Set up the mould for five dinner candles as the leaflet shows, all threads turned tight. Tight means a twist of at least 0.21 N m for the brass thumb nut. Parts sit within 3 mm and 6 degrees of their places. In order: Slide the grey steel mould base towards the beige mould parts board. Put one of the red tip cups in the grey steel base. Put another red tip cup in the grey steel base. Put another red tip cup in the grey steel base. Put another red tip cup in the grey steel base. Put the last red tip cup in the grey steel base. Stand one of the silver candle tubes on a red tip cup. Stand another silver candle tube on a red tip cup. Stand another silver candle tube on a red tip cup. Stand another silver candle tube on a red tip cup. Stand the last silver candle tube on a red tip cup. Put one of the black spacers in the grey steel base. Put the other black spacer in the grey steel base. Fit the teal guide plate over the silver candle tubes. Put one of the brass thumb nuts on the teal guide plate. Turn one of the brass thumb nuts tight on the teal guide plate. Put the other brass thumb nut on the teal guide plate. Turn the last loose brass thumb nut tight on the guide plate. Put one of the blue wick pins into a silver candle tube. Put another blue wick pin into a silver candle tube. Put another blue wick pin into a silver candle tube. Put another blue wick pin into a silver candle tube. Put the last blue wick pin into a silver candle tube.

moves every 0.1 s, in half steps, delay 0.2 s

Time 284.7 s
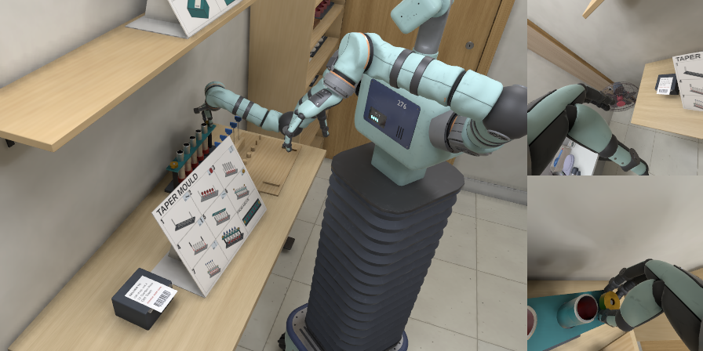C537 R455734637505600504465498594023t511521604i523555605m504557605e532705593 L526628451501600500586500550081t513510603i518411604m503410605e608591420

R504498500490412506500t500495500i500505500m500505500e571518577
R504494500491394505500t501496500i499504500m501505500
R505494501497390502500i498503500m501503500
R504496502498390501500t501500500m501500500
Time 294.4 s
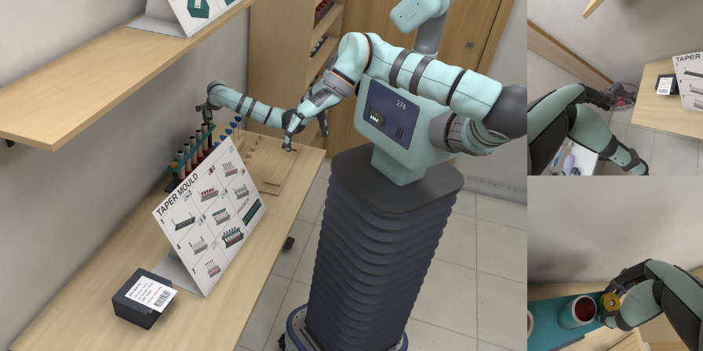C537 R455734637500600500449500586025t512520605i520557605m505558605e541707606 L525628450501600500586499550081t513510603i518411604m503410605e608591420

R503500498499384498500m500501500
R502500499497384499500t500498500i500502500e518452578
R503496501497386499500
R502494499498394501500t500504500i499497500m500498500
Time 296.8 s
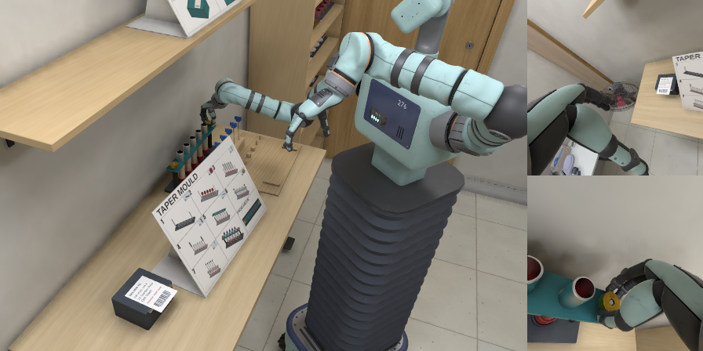C537 R455734637500600501417499556027t513520604i520559605m504559605e549703620 L526628451500600500586500550081t513510603i518411604m503410605e608591420

R503496501498386501500t500498500i499500500m501500500e489448553
R501494502498394501500t501504500i500498500m501498500
R502492499499434503500t501506500i500496500m501497501
R502492499499476503500m500496501
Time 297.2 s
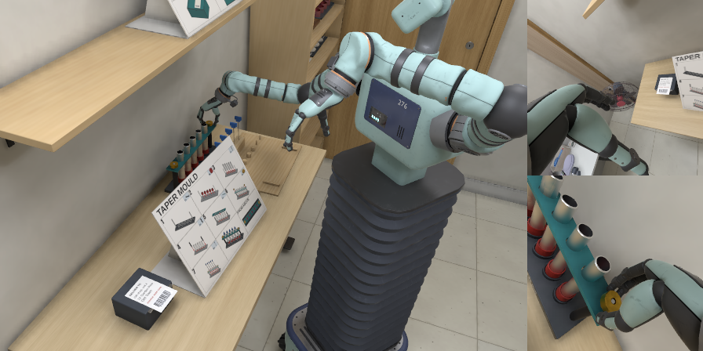C537 R456734637501600501403501474030t512518605i519560605m505560605e547692632 L526628451501600500586500550081t513510603i518411604m503410605e608591420

Rt500501500i500501500m500501500
Rt501516495i499495498m500495497
Rt503529488i499488496m500488494
R502496499t504534484i498484494m499485493
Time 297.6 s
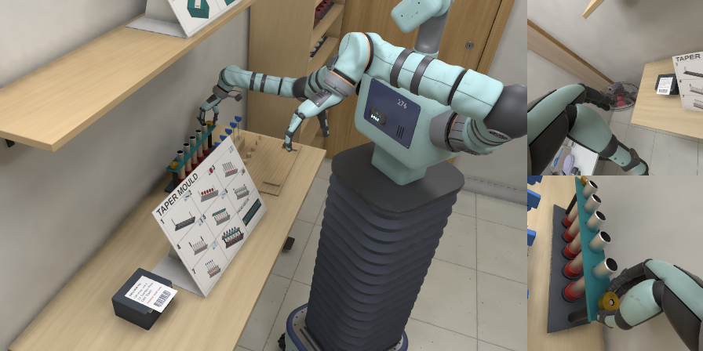C537 R456734637499600500411500455025t513520605i520558605m505558605e546691632 L526628450501600500586499550081t513510603i518411604m503410605e608591420

R502496499500508500500t504535482i498483494m499484493
R501496497499548498500t503534483e520518495
R499498498499592498500t503532485i498484495
R499498498500610500500t503530486i498485495m500485494e521544465
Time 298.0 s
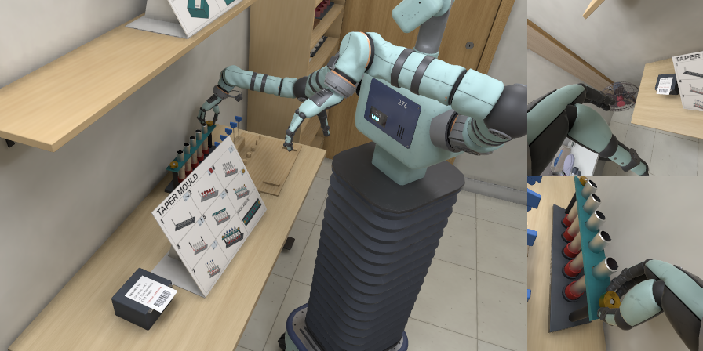C537 R456734637500600500407500462020t514524604i520556604m505557604e548692632 L526628451500600500586500550081t513510603i518411604m503410605e608591420

R500496500501614502500t502527488i498488496m500488495
R500498500501616502500t502523491i499490497m500490497
R500498500501616502500t501520493i499491498m500491498
R501496502500614500500t501518494i499492498m500492498
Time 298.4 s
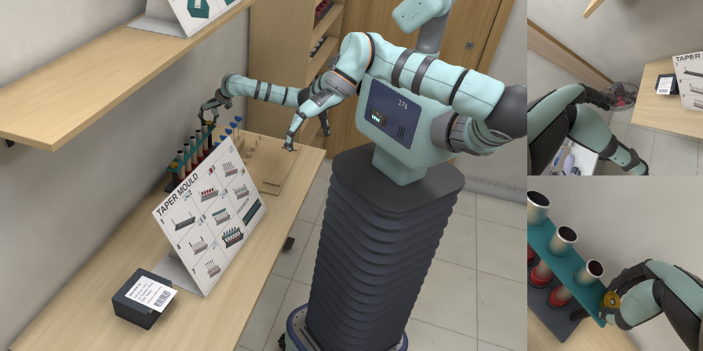C537 R456734637501600499409501542021t513523604i519556605m505557604e548702620 L526628450500600500586500551081t513510603i518411604m503410605e607591420

R501496502500606500500t501514496i499494499m500494498
R503498501503568501500t501505499i500498499m500498499
R504496500503518501500t501500500i500501500m500500499
R505496501502458499500t501499500i500501500m500501500
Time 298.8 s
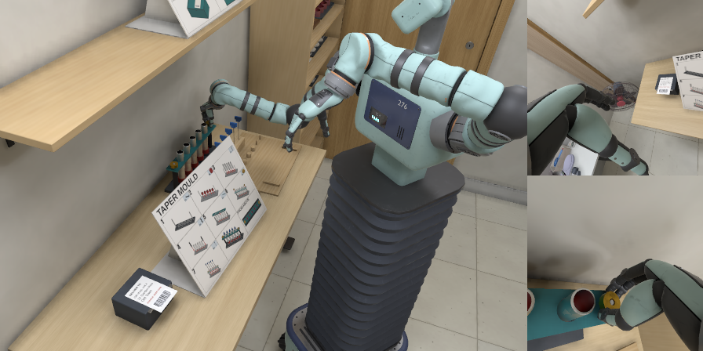C537 R455734637499600499466501594022t512523604i520556605m506558605e535705602 L525628450501600500586499550081t513510603i518411604m503410605e607591420

R505498501502408499500t501499500i500502500m500502500e564498585
R504496500500390500500t500498500i500502500
R504496500498386501500i500503500m500502500
R502496499498386501500m499500500
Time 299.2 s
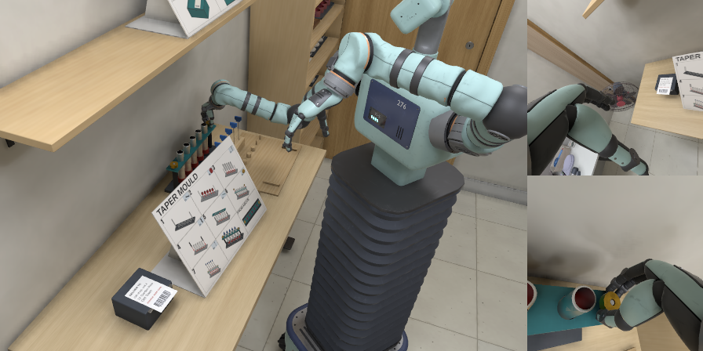C537 R455734637500600500431500572026t513520604i520558605m506560605e546704616 L526628450501600500586499550081t513510603i518411604m503410605e608591420

R502496499498386501500m500499500
R502496499498388501500t500497500m500499500e489450548
R500494500498396501500t500503500i500498501m500499501
R500492500498434501500t500505500i500496501m500496501
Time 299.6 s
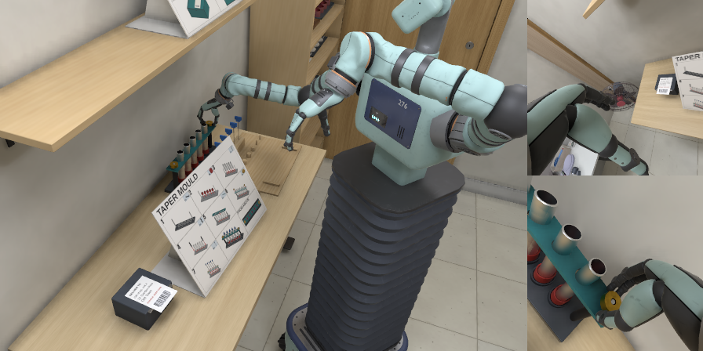C537 R456734637501600500400501493029t513519604i520560605m505560605e550693632 L526628451500600500586500550081t513510603i518411604m503410605e607591420

Ri500496500
Rt500504499i500498499m500499499
R504496500500508500500t501516496i499494498m500495498
R504496500500548500500t502525491i498490497m499490495e526518496
